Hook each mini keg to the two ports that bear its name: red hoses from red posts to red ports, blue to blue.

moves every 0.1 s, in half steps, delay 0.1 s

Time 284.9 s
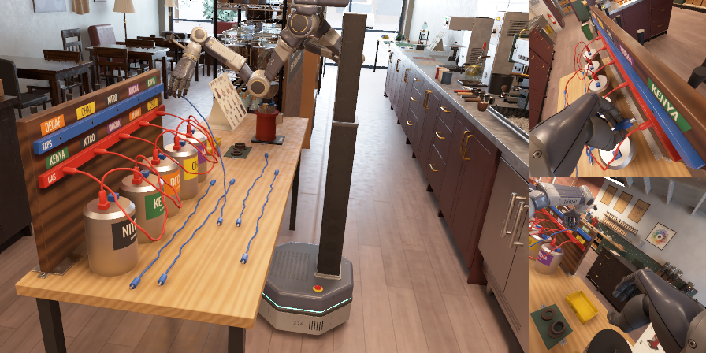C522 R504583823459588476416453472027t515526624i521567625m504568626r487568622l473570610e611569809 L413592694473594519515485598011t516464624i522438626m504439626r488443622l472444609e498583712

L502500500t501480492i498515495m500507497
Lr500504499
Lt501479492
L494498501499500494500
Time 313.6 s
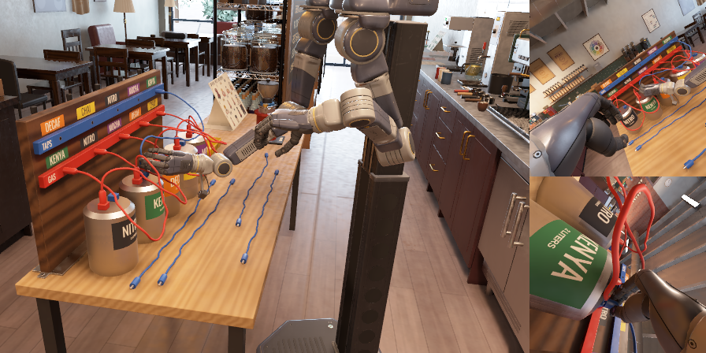C522 R413623577402492517485479403009t512534626i523558628m505559630r487548622l472550610e528594626 L507583507460588526583547469027t515474624i521433625m504432625r487432621l473430609e590588534

Rt503492499i498511498m500511499r500516500l500513500
Rt503492499i498510498m500507498l501506499
Rt502494499m500501498r501502499l501503499
Rt500498500i500501500
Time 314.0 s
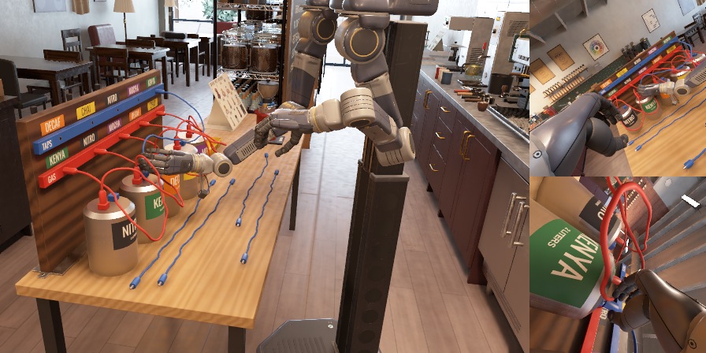C522 R413623577402492517485480403027t515527624i521567625m504569627r487568622l472567610e528594626 L507583507460588526583547469027t515474624i521433625m504432625r487432621l473430609e590588534

R500500502t499501501i500498501m500499500
R500502504505500493500
R500502504511500487500
R500500504511500485500t500501500
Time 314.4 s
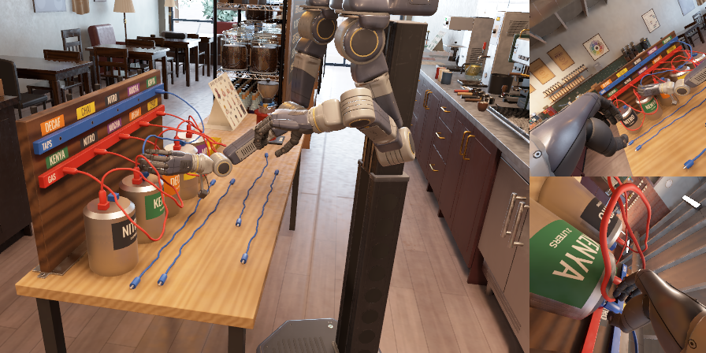C522 R413623577402493517485480403028t515525624i521568625m504568625r488568622l473569610e529594627 L507583507460588526583547469027t515474624i521433625m504432625r487432621l473430609e590588534

R500496502511498485500
R498494502511498485500
R498494504511500485500
R498494502511500485500
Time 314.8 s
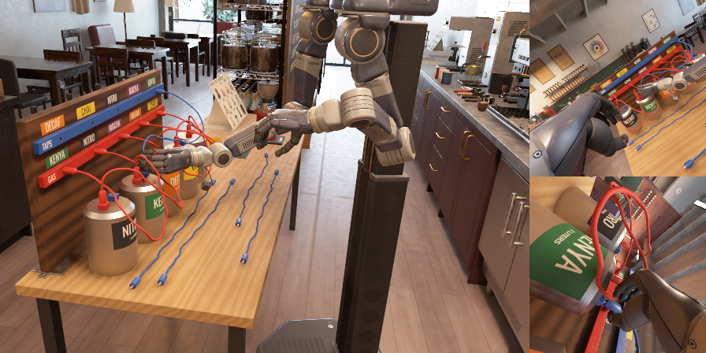C522 R412624577401504516484492402026t515526625i521567625m504568625r488568622l473569610e532595629 L507583507460588526583547469027t515474624i521433625m504432625r487432621l473430609e590588534

R498496502509500487500
R500498502505500493500
R502498502
hold
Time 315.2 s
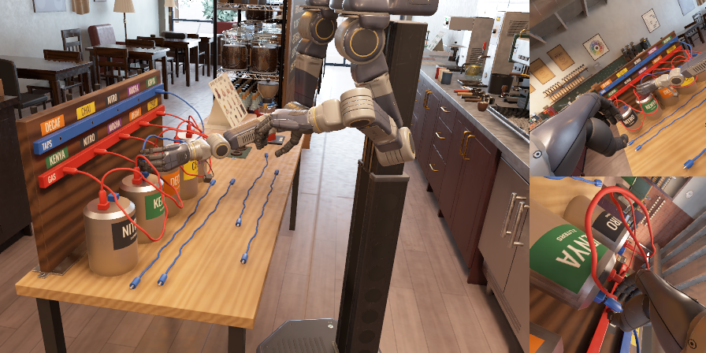C522 R412623577402512516484500401026t515526625i521567625m504568625r488568622l473569610e532595629 L507583507460588526583547469027t515474624i521433625m504432625r487432621l473430609e590588534

hold
R502492500
R502486500t500504500i500496500m500496500r500496500l500496500
R502490502t501508498i500497499m500498499r500494500l500495500
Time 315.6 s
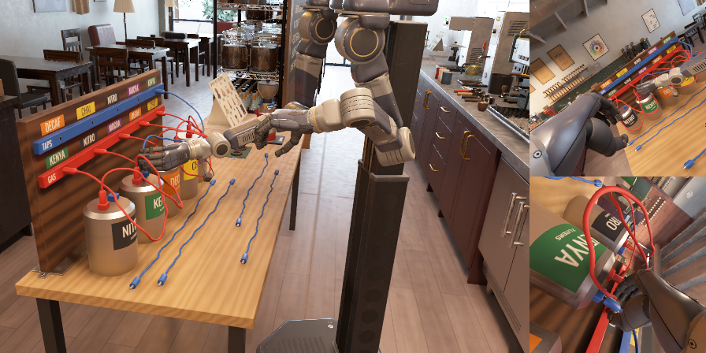C522 R412622577402512516484500401026t515526625i521567625m504568625r488568622l473569610e532595629 L507583507460588526583547469027t515474624i521433625m504432625r487432621l473430609e590588534

Rt501518495i500491498m500496499r500494500l500495500
Rt502527490i500486496m500494498r500495500l500496500
Rt503527490i500485495m500494498
Rt504522491i499484495
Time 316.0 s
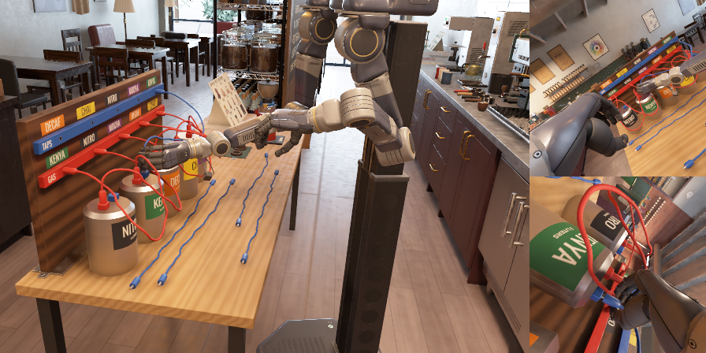C522 R412621577402512516484500401014t514535623i522567626m504561624r488561622l473563610e533595630 L507583507460588526583547469027t515474624i521433625m504432625r487432621l473430609e590588534

Rt503515495i499485496m500499500l500499500
R502500502t503507499i499489498m500501501r500499500l500498500
R502504502t502503500i499491498
R502506502t502502500r500498500
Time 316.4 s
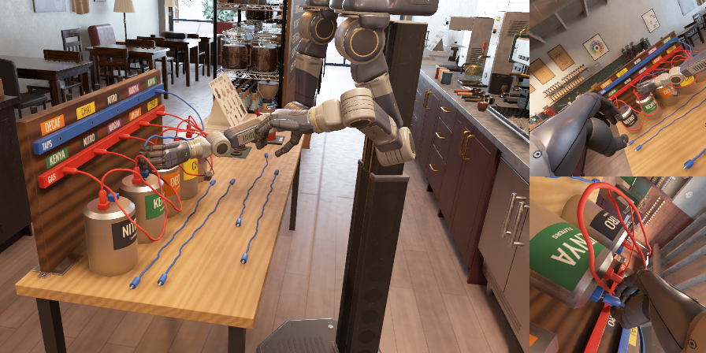C522 R412621577402511516484500401014t514536623i522568626m504561624r488559622l473561610e533595630 L507583507460588526583547469027t515474624i521433625m504432625r487432621l473430609e590588534

R500510502t502502499i500492498l500498500
Rt502495501i500495499m500502501r500505500l500505500
R502506504t502496501i500495499
Rt503497501i500494499
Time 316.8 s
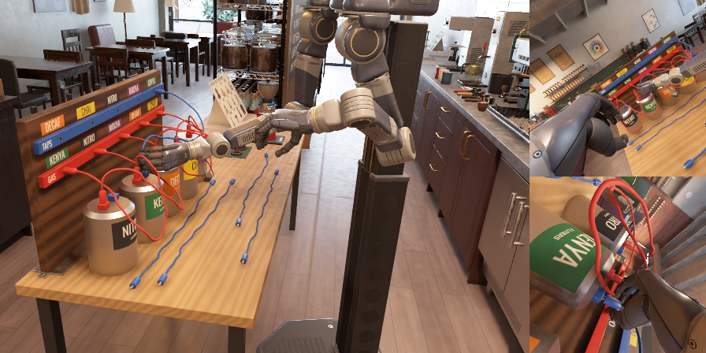C522 R411622577402511516484500401019t514530624i521566626m504562625r488561622l473563610e532595629 L507583507460588526583547469027t515474624i521433625m504432625r487432621l473430609e590588534

hold
R502498502i500495499
Ri500495499
Rt500502499
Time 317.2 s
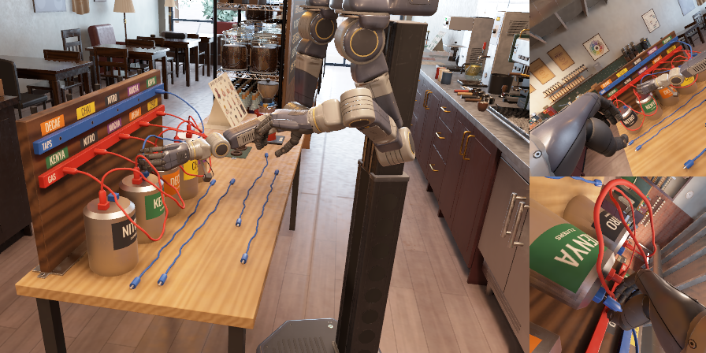C522 R411622577402511516484500401021t516527625i521564626m504563625r488564622l473565610e532595629 L507583507460588526583547469027t515474624i521433625m504432625r487432621l473430609e590588534

Rt500503499i500495499
R502496502
R504488502t500504499
R506484501i499494498
Rt499505499
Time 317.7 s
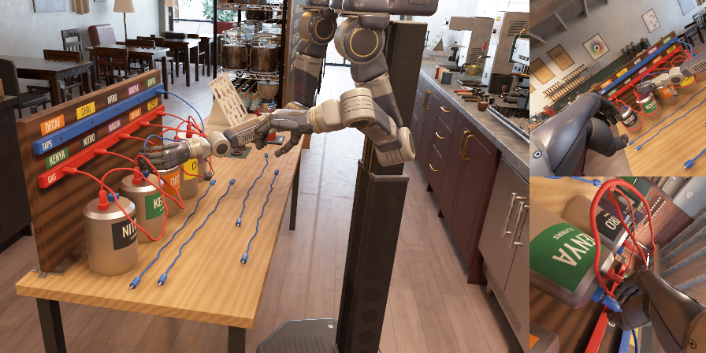C522 R412621577402512516484500401021t517528625i521564626m504563625r488564622l473566610e533595630 L507583507460588526583547469027t515474624i521433625m504432625r487432621l473430609e590588534

Rt498505499
Rt498503499i500496499m500498500r500497500l500497500
Rt498507499i500495499m500499500r500494500l500494500
Rt500517495i500491497m500496498
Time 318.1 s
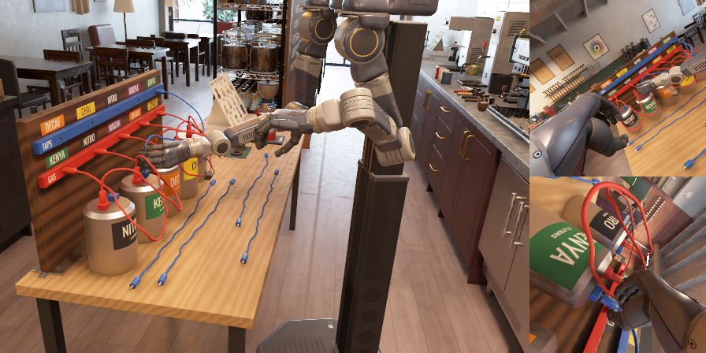C522 R412621577402512516484500401020t517528625i521564626m504563625r488563622l473565610e533595630 L507583507460588526583547469027t515474624i521433625m504432625r487432621l473430609e590588534

Rt501527490i499485495m500494497
Rt502530488i499482494m500493497r500498500l500498500
hold
Rt502522491
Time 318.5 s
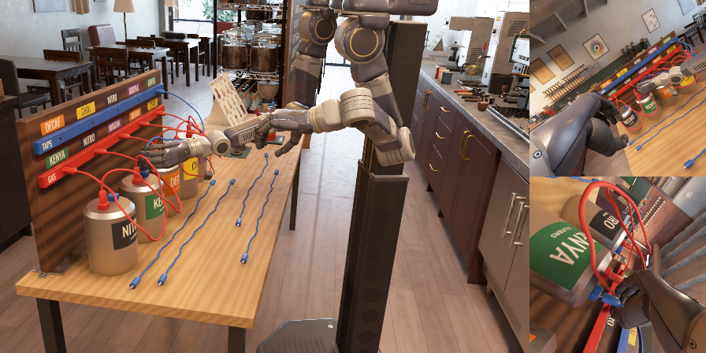C522 R412621577402512516484500401010t515536623i521566626m504557623r488558622l472559610e533595630 L507583507460588526583547469027t515474624i521433625m504432625r487432621l473430609e590588534

Rt501518493i500482495m501498500r500499500l500499500
Rt500516494i500482495r500499500
R502504504t498495502i500493499m500504502r500503500l500502500
R502508504i500492498m499505502r500504500l500505500
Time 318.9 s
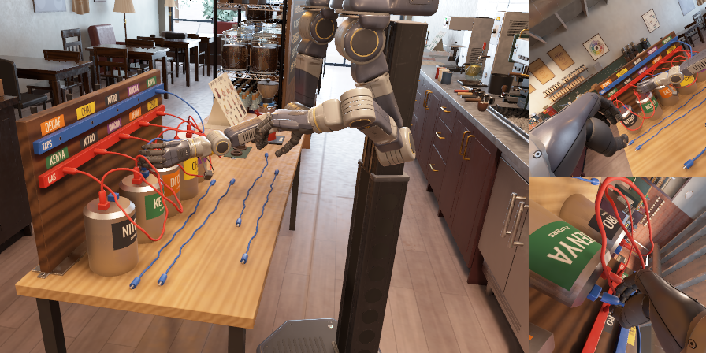C522 R412620577402511516484500401009t517537623i521567627m505557623r488556622l472558610e533595630 L507583507460588526583547469027t515474624i521433625m504432625r487432621l473430609e590588534

R500512504500500498500t498495502i500491498
R500510502i500491498m500501501
Rt500502500i500491498
Rt501504499
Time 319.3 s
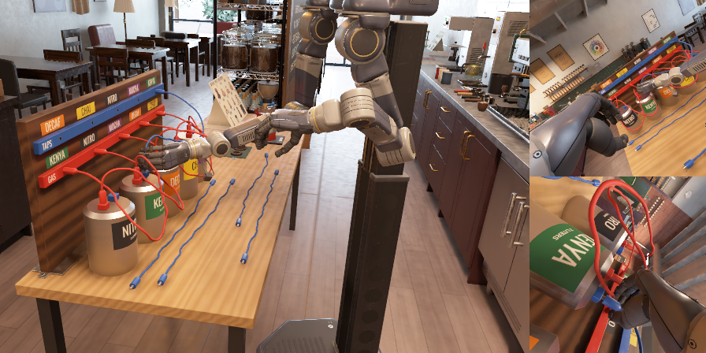C522 R412622577402512516484500401019t513528626i521563626m504561626r488560622l472563610e532595630 L507583507460588526583547469027t515474624i521433625m504432625r487432621l473430609e590588534

Rt501506499i500492498
Rt502507499i500491498
Rt502507498i500491497
Rt502508498
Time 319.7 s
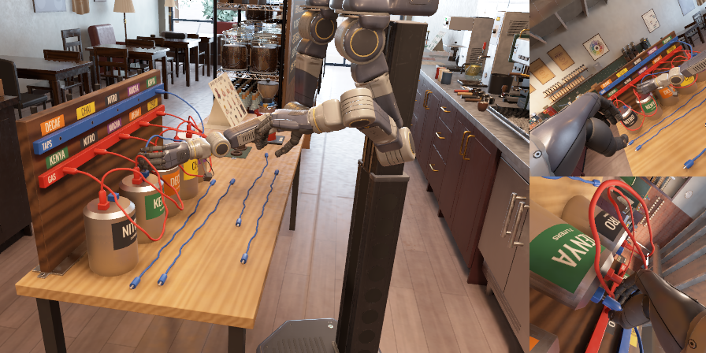C522 R412622577402512516484500401018t514529626i521562626m504561626r488560622l472563610e532595630 L507583507460588526583547469027t515474624i521433625m504432625r487432621l473430609e590588534

Rt502509498i499490497
R504504504t502509498i499490497
Rt502505499i499495499m500494500r500494499l500494500
Rt501504499i500497499
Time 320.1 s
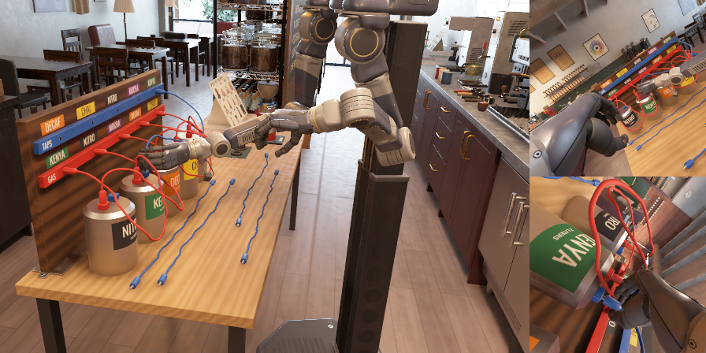C522 R412622577402512516484500401017t514530625i521563626m504561626r488560622l472563610e532595630 L507583507460588526583547469027t515474624i521433625m504432625r487432621l473430609e590588534

Rt501503499m500494499r500494500l500494499
Rm500494499r500495500l500494499
Ri500496499m500495500r500495500l500494500
Rm500498500r500495500
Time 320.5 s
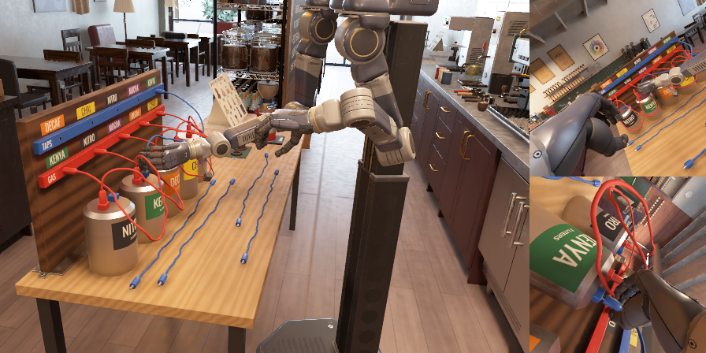C522 R412622577402512516484500401014t514530625i521564626m504553625r488552622l472554609e532595630 L507583507460588526583547469027t515474624i521433625m504432625r487432621l473430609e590588534

Rt502512497i500491497m500499498r500499500l501500500
Rt504524493i499485496m500496497r500501500
Rt505533487i499480493m501493496l500501500
hold
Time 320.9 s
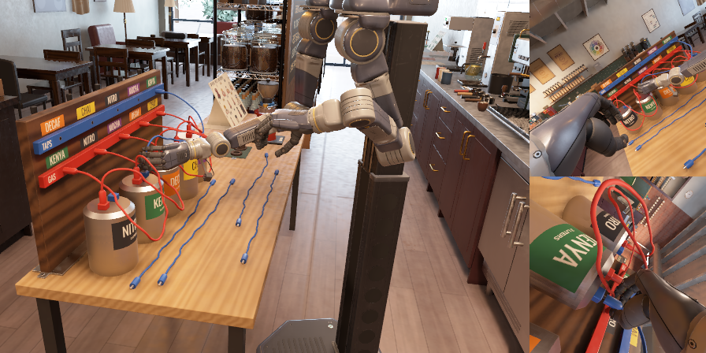C522 R412622577402512516484500401009t513534624i521564626m504552625r488550622l473553609e532595630 L507583507460588526583547469027t515474624i521433625m504432625r487432621l473430609e590588534

Ri499479492m501492496r500499500l500499500
Rm500493497
Ri498478492l500499500
Rl500499500
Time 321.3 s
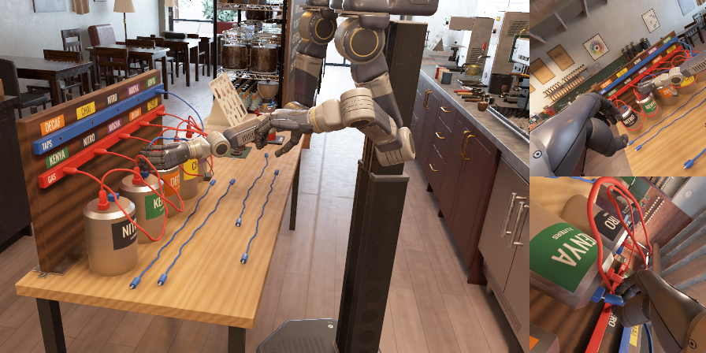C522 R411622577402512516484499401001t514541622i521564627m504549624r488550622l473552609e532595630 L507583507460588526583547469027t515474624i521433625m504432625r487432621l473430609e590588534

Rr500499500
Rl500499500
Ri501478492m501494497
hold
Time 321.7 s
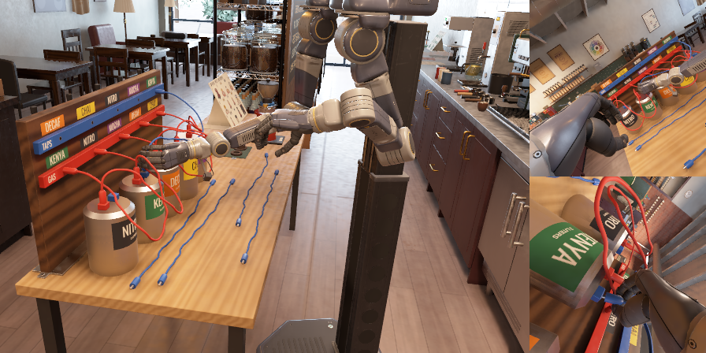C522 R411622577402512516484499401000t514542622i519564626m504549624r488549622l472551609e532595630 L507583507460588526583547469027t515474624i521433625m504432625r487432621l473430609e590588534

hold
Rt504522490
hold
R502498502500500500500
hold
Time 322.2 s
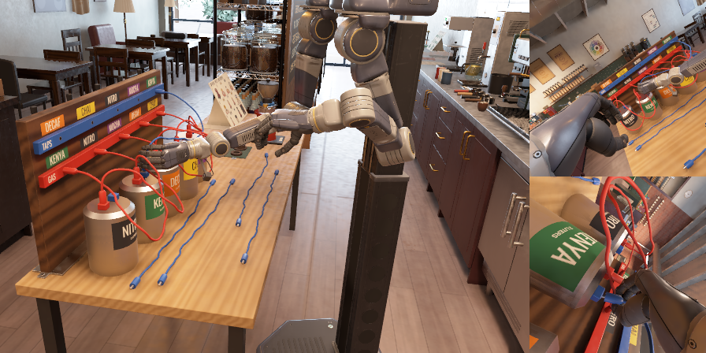C522 R411622577402511516484499401000t514542622i520563626m504548624r488549622l472551609e532595630 L507583507460588526583547469027t515474624i521433625m504432625r487432621l473430609e590588534

hold
Rl500499500
hold
R502498502500500500500
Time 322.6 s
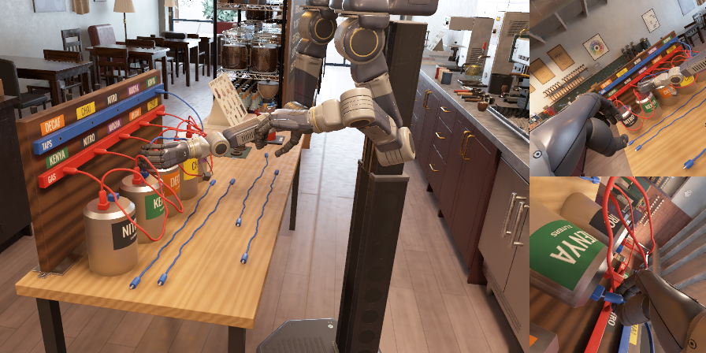C522 R411621578402511516484499401000t515543621i521562626m504548624r488549622l472551609e532595630 L507583507460588526583547469027t515474624i521433625m504432625r487432621l473430609e590588534

hold
Ri499480493r500499500
hold
hold
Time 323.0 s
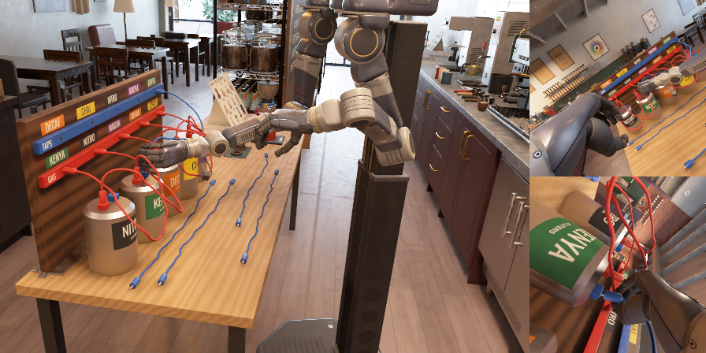C522 R410621578402511516484498401000t516546621i520560626m504547623r488549622l472550609e532595630 L507583507460588526583547469027t515474624i521433625m504432625r487432621l473430609e590588534

R506502499t502513494i500485494m500499499r500503500l499503500
Rt500498500i501497498m500510502r499512501l499510501
Rt499483503i501507499m500516502r500517501l499517501
Rt499479504i501510500m500520503r500518500l501517500
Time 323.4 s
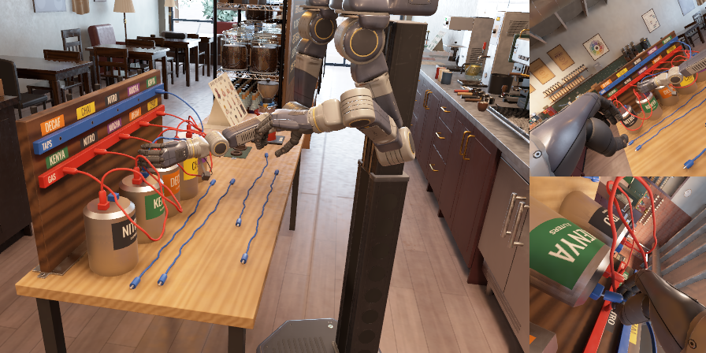C522 R410621578402511516484498401000t516545621i519559626m504548623r488550622l472552609e532595630 L507583507460588526583547469027t515474624i521433625m504432625r487432621l473430609e590588534

Rt500479503i502509500m500514501
Ri502506500l501506499
Rt500497500
Ri500501500
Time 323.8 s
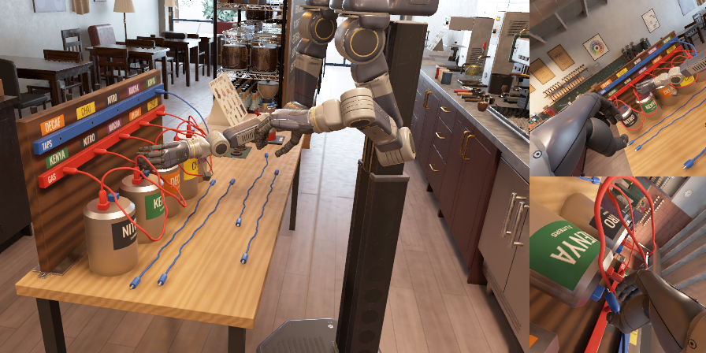C522 R411621578402511516484499401031t515523625i521570625m504568626r487569622l472570610e532595630 L507583507460588526583547469027t515474624i521433625m504432625r487432621l473430609e590588534

Rt499503499i499498500
hold
Rt499502500
hold
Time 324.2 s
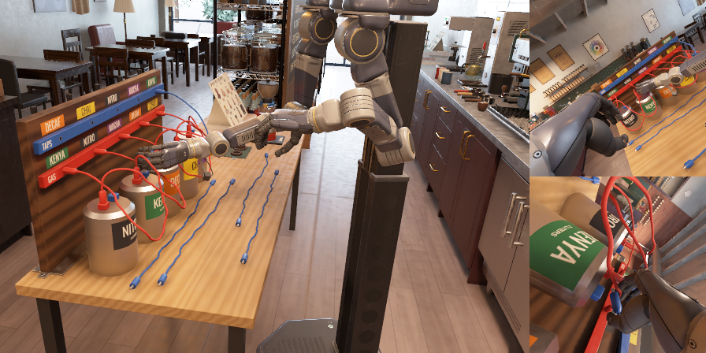C522 R411621578402511516484499401032t515523624i521570625m504569626r487570622l472572609e532595630 L507583507460588526583547469027t515474624i521433625m504432625r487432621l473430609e590588534

Rt499502500
hold
hold
hold
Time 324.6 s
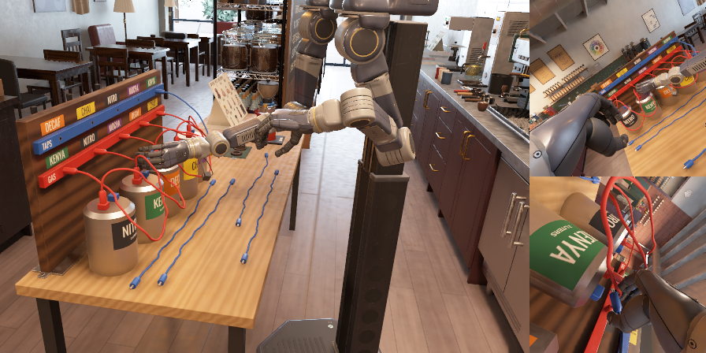C522 R411621578402511516484499401030t515524624i521570625m504569626r487570622l472572609e532595630 L507583507460588526583547469027t515474624i521433625m504432625r487432621l473430609e590588534

hold
hold
hold
hold
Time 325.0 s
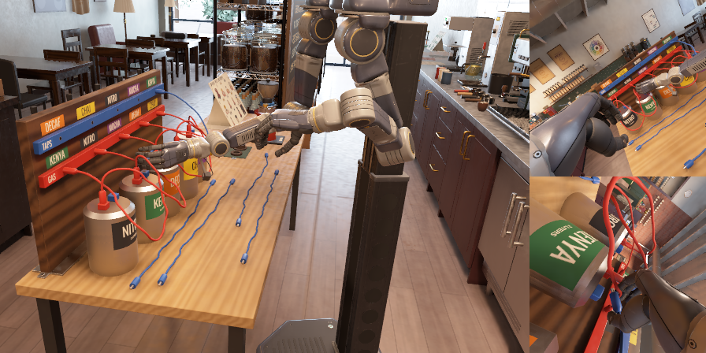C522 R411621578402511516484499401030t515525624i521570625m504569626r487570622l472572609e532595630 L507583507460588526583547469027t515474624i521433625m504432625r487432621l473430609e590588534

R506502499492502497500t500501500m500499500r500495500l500495500
R508504499480504496500t501508498i500497499m500497499r500494500l500494500
R506500501472506497500t502518495i500491498m500495498
R504494502468506497500t503526491i500486496m500492497
